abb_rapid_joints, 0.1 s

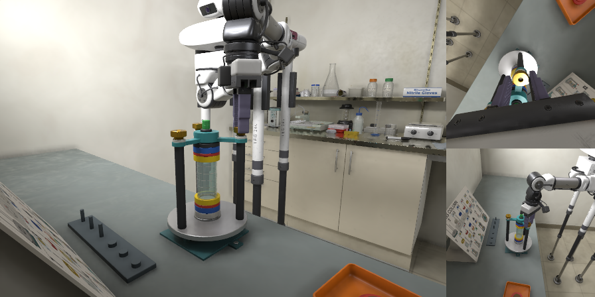R joints -85 112 93 73 68 93 -126, 650 438 241, 1 0 -100, 67 74 1, 36. Torso joints 678. Base. Camera 1073 735 302, -76 -62 -20, -63 78 0
MoveAbsJ [-84.9,111.8,93.4,72.7,68.0,92.8,-125.7], vmax, fine, tool0;
g_MoveTo 35.7;
Set_torso [677.9];
Set_base [0.0,0.0,0.0];

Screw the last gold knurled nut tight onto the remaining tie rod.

MoveAbsJ [-84.6,113.3,95.7,72.4,65.8,91.6,-149.3], vmax, fine, tool0;
g_MoveTo 18.7;
